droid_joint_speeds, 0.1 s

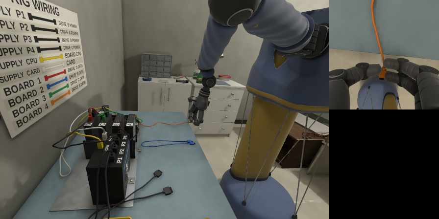R joints 104 54 110 142 66 -29 -106, 16 -642 804, 2 -17 -98, -100 -8 0, 4, tips 0 -17 158, 15 7 159, -15 12 161. Torso joints 684. Base. Camera 787 -901 1231, -91 9 -41, 7 100 7

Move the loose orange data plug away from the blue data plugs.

[0.00, 0.00, 0.00, 0.00, 0.00, 0.00, 0.00, 1.00, 0.000, -0.020, 0.008, 0.000, 0.039, 0.012, 0.000, 0.031, 0.011, 0.000, 0.000, 0.000, 0.00]
